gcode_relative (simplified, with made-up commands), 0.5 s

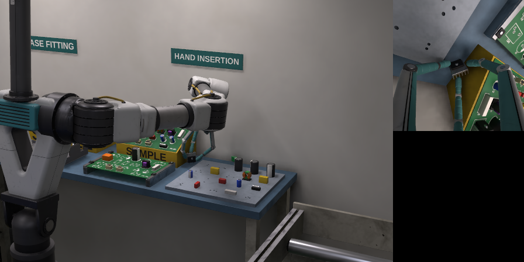R 767 -110 835, 7 39 -92, -7 92 38, 41, tips 0 -27 200, 24 14 200, -23 13 200. Base. Camera -1131 -1103 1604, 85 43 -30, 46 -89 0

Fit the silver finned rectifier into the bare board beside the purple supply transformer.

G91 G1 X-0.3 Y0.4 Z-0.2 A0.0 B0.0 C0.0 S29.5
M100 (thumb) 0.0 6.1 0.0
M100 (index) -5.3 -3.1 -0.1
M100 (middle) 5.1 -2.0 0.1
